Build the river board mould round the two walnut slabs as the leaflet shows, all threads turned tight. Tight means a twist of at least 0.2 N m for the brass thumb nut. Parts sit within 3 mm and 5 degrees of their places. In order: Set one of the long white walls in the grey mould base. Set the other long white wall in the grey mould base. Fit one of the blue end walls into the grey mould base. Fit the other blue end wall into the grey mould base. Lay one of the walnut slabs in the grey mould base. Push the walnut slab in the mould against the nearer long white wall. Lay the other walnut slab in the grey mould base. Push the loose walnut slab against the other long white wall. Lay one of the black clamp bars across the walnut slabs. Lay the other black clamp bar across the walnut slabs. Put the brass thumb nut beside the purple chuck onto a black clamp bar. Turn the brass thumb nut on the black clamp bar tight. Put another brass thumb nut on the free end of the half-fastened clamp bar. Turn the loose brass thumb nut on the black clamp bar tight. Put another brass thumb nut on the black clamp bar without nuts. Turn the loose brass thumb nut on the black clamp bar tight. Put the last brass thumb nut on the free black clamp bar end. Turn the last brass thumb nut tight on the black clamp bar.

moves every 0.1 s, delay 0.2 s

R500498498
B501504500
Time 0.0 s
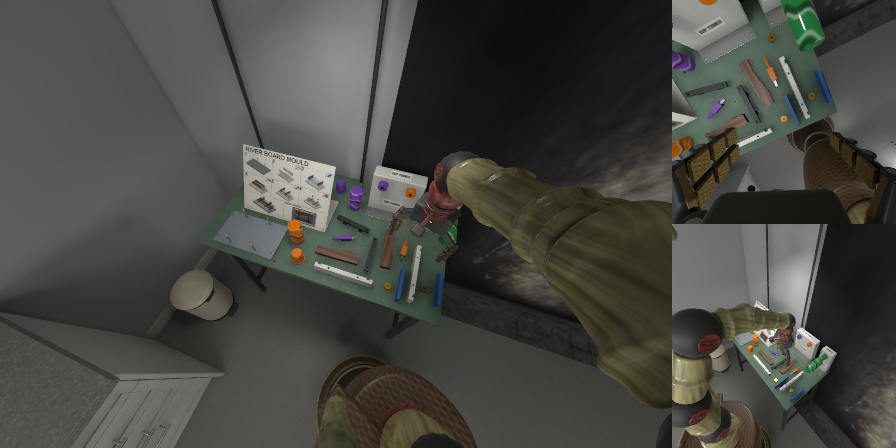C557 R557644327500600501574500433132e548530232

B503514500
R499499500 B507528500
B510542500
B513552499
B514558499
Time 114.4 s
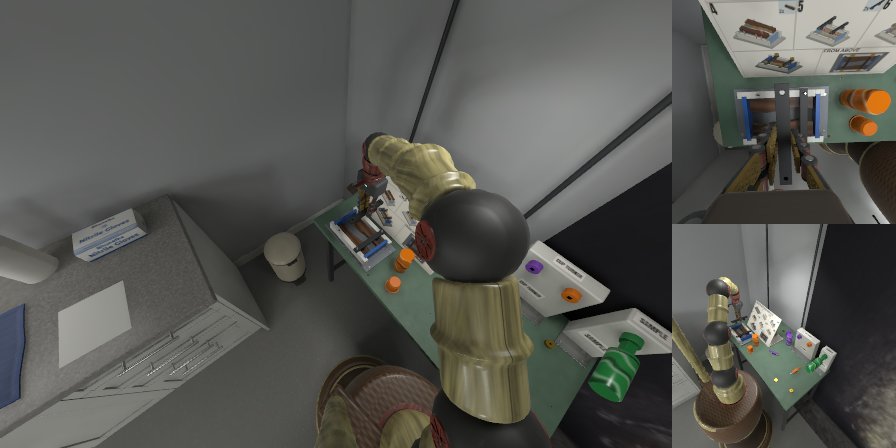C557 R524669378500600500561500421018e537558281

R484534516
R489540510
R493540505
R498533501
R500522499
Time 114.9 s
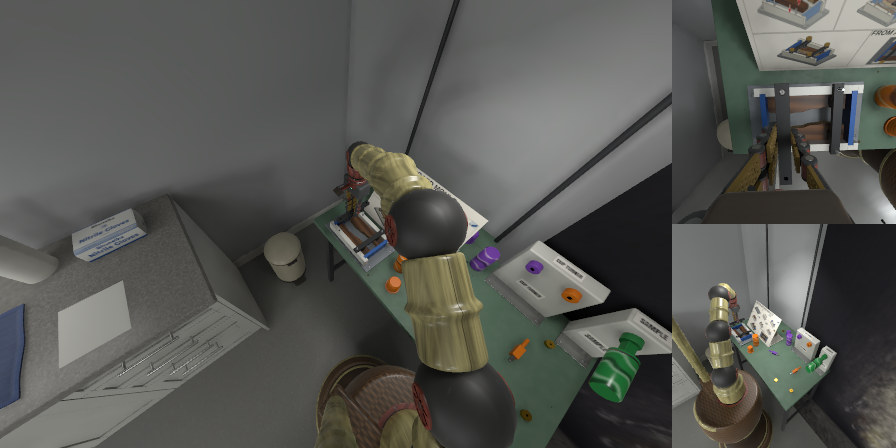C557 R516687386499600500561500421018e532571292

R501510498501500500500
hold
hold
hold
R499501499
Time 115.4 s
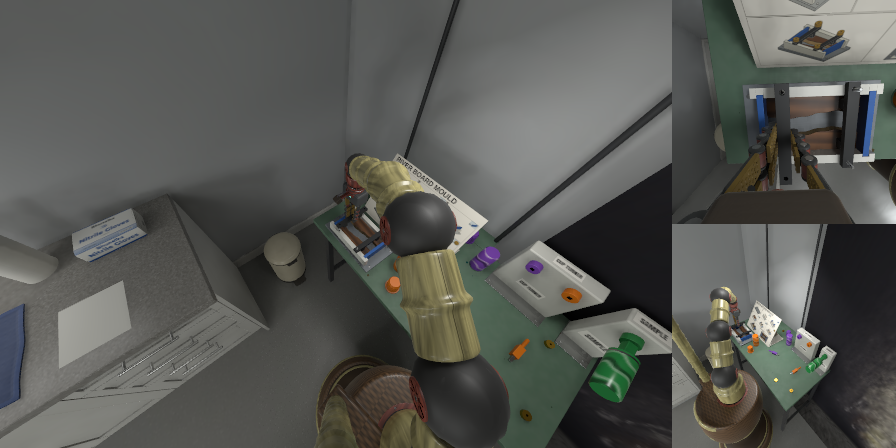C557 R516694386499600501561501421018e532574294

R499503499
R500504498
R500503498
R500504498
R500505499
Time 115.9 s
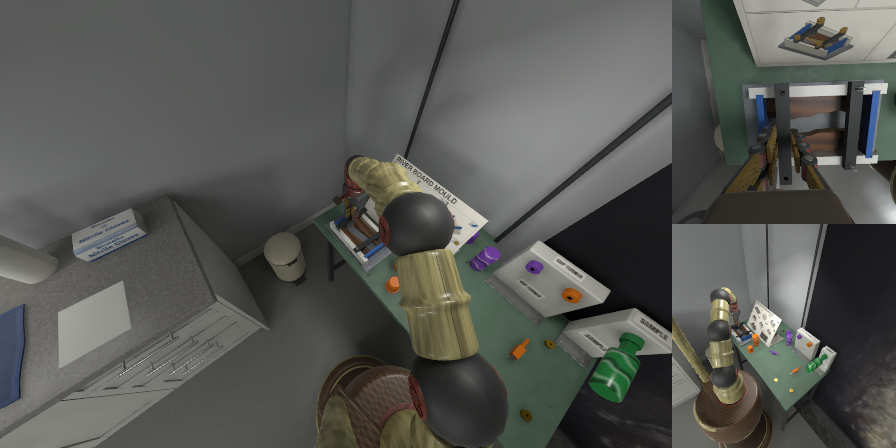C557 R516696386499600501561501421018e532575294

hold
hold
R500497498
hold
hold
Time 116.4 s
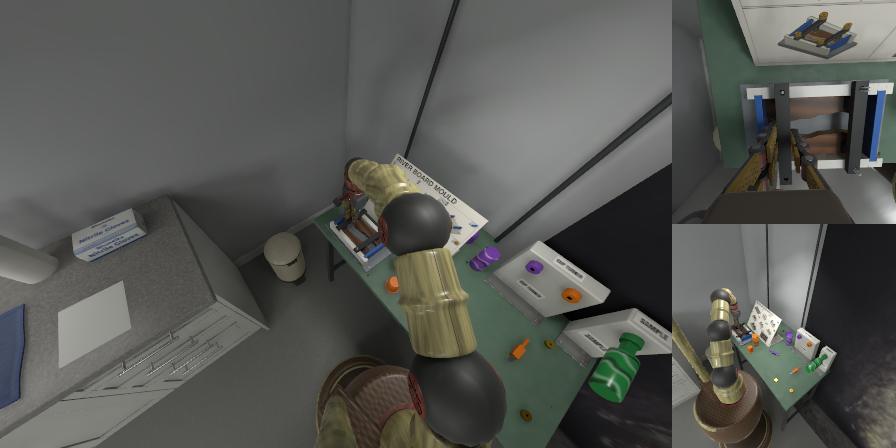C557 R516698386499600501561501421018e532576295

hold
R500502499
R501506498
R501506498
R500503499
R500502499
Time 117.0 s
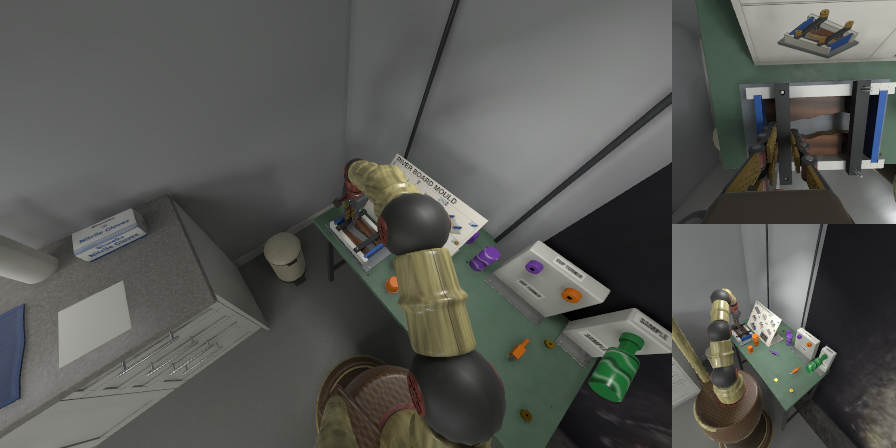C557 R516700386499600501561501421018e532577296

R500504498
R500504498
R500503498
hold
hold
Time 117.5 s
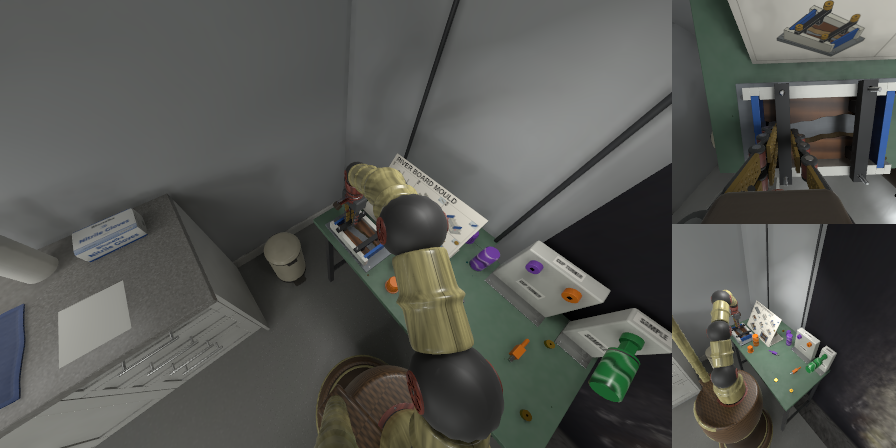C557 R516703386499600501561501421018e532579296

hold
R500500498500501499513
hold
hold
hold
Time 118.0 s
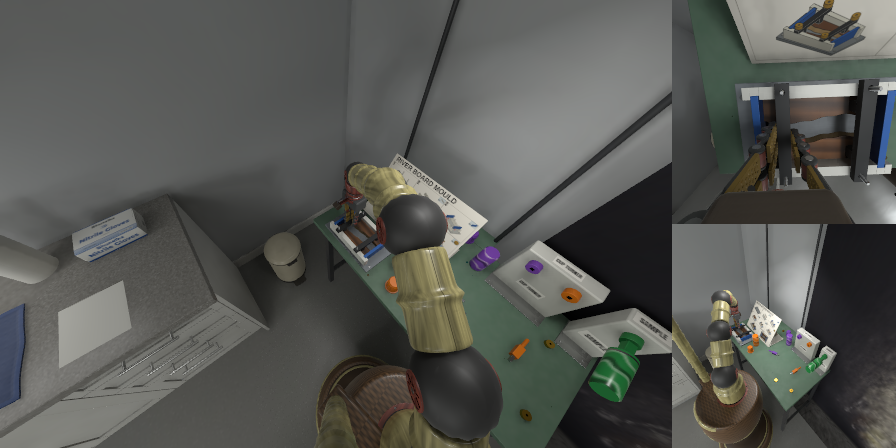C557 R516703387499600500560501420019e531579297

hold
hold
hold
R500498499
hold
hold
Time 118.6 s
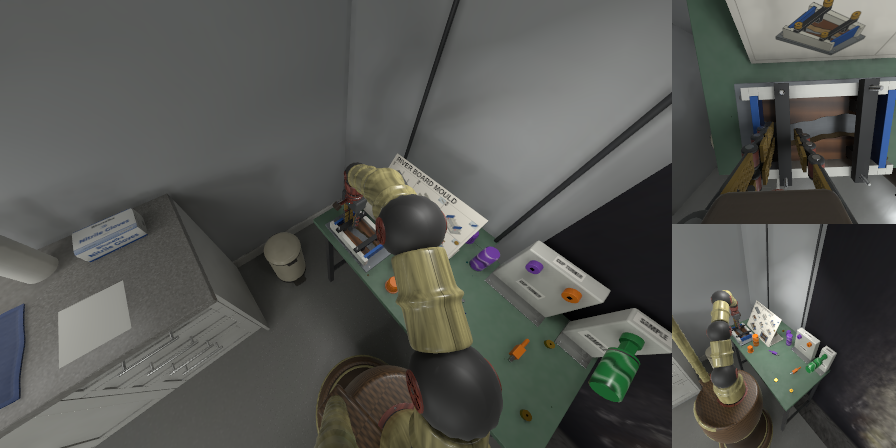C557 R516703386500600501560501420032e531579297

hold
R500487498
R500474498500500500512
R500459499
R501449499
R501440499
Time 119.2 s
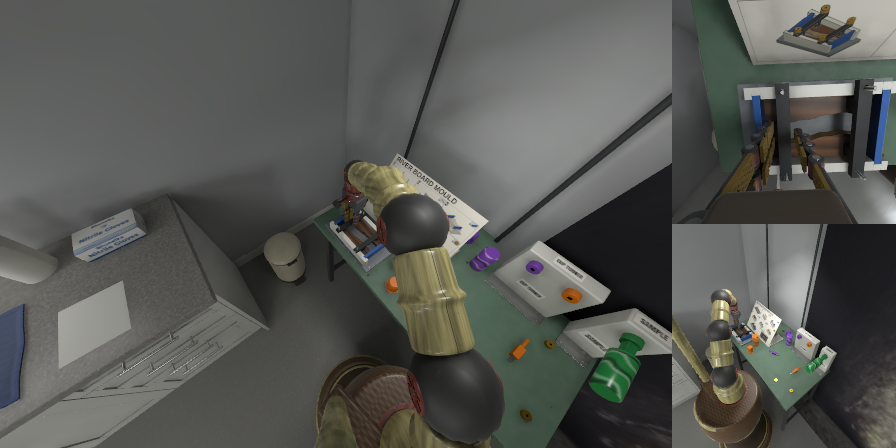C557 R516697386500600501560501420032e532574294

R501435499
R502436499
R504440499
R510447500500499500500
R516453500
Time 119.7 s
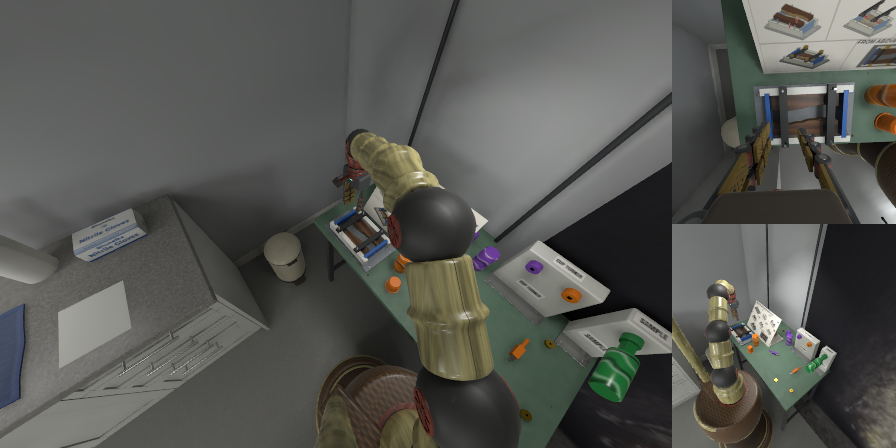C557 R517666387500600501560501420044e533562286

R524460499500495500500
R530466499500490500500
R538474498499484500500
R544479499499478500500
R552485500500472500500
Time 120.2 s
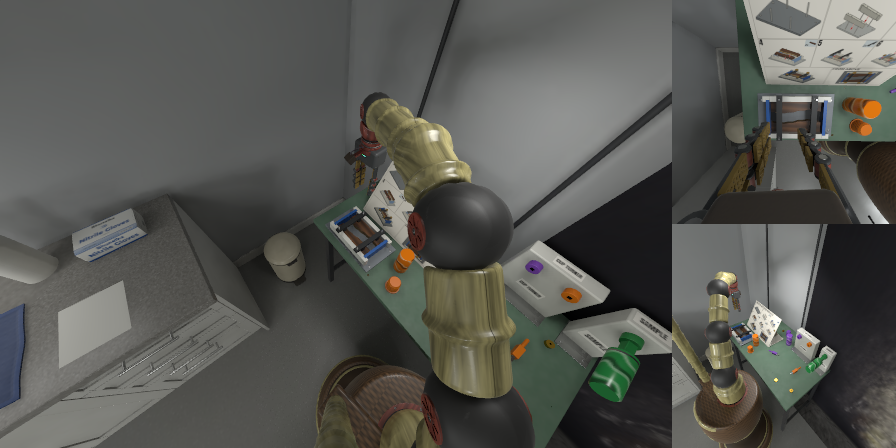C557 R530644387499600501571501429044e540557283

R559490500500468500500
R564493499500465500500
R566494499500463499500
R566495500500463499500
R565494500500463499500
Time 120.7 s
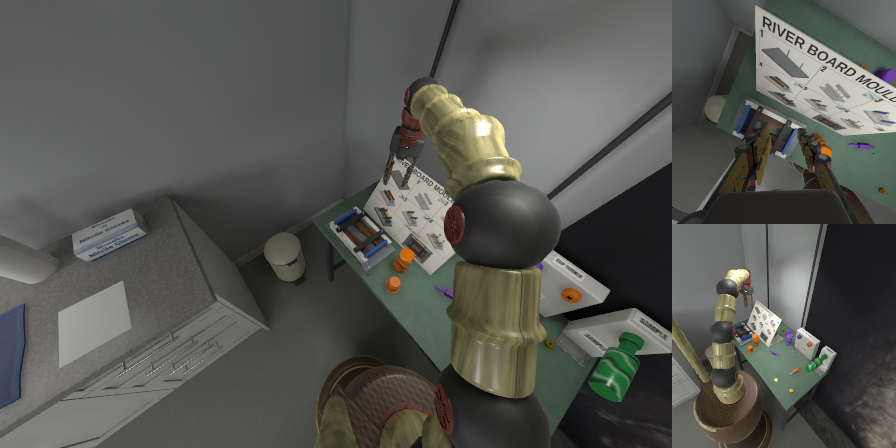C557 R561639388499600500598501480044e553557283

R566494500500463500500
R566494499500463500500
R566494499501463499500
R565495499501463499500
R561497499501466499500
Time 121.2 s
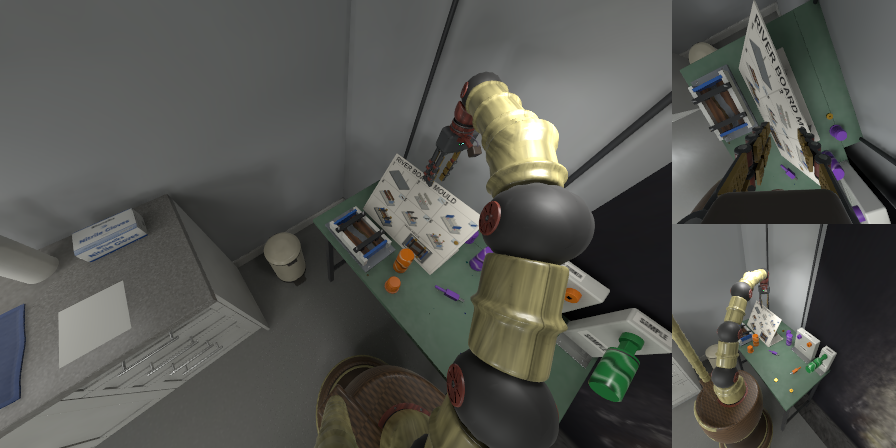C557 R592637389499600500592502539044e568563287

R555501500500470499500
R548508500500475499500
R541515499500481500500
R534523498501488500500
R527530497501494499500
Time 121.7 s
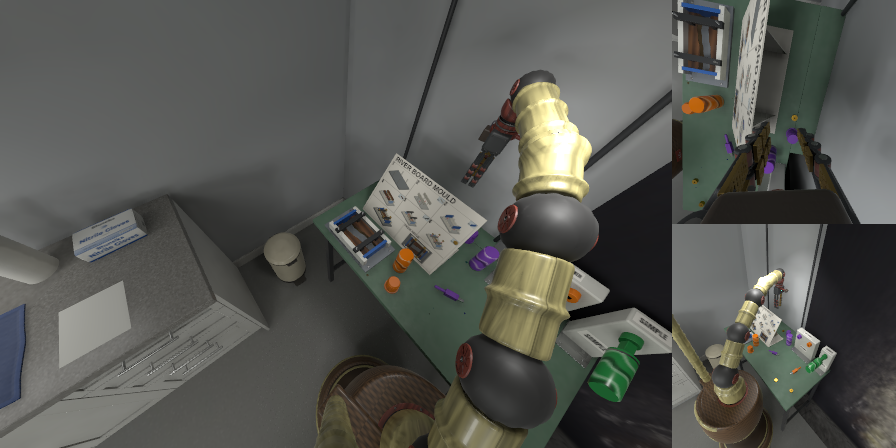C557 R621639390500600499558501581044e582576293

R518538497
R512546498
R506553498
R502558498
R500561498
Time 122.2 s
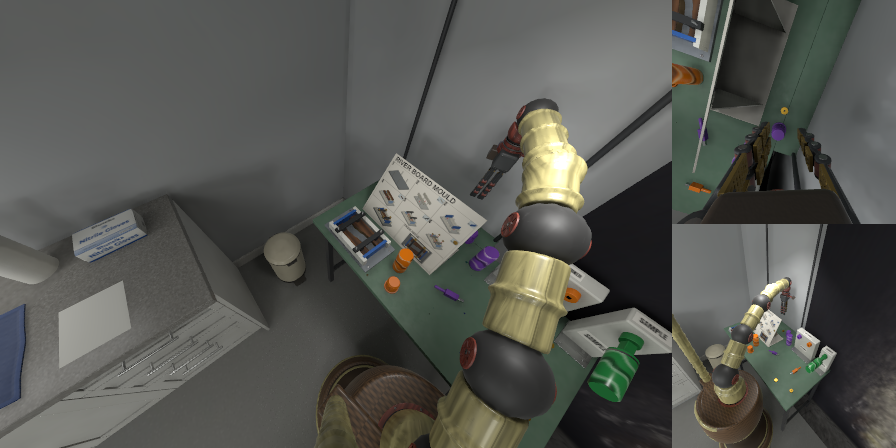C557 R632659390500600500551500586044e587584295

R499561498
R499555497
R499544498
R499530498
R499520497
